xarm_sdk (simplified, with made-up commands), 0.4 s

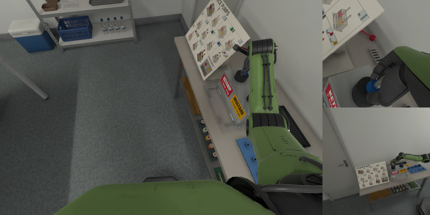R 635 -436 191, 0 0 -100, 70 -71 0, 25, tips 15 26 125, 23 66 126, 7 67 125, -10 40 65. Base. Camera 117 -3 756, 50 -2 -87, -4 -100 0
arm.set_servo_cartesian([634.7, -435.5, 190.6, -179.9, -0.1, 44.8])
arm.set_gripper_position(225)
arm.move_thumb(15.2, 26.0, 124.9)
arm.move_index(23.5, 65.7, 125.7)
arm.move_middle(6.6, 67.1, 125.5)
arm.move_ring(-9.9, 40.4, 64.8)
base.move(0.0, 0.0, 0.0)

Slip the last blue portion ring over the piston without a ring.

arm.set_servo_cartesian([635.0, -435.8, 177.4, -179.9, -0.1, 45.4])
arm.set_gripper_position(198)
arm.move_thumb(15.3, 27.7, 124.7)
arm.move_index(23.3, 64.7, 125.6)
arm.move_middle(6.6, 66.1, 124.9)
arm.move_ring(-9.9, 40.1, 64.0)
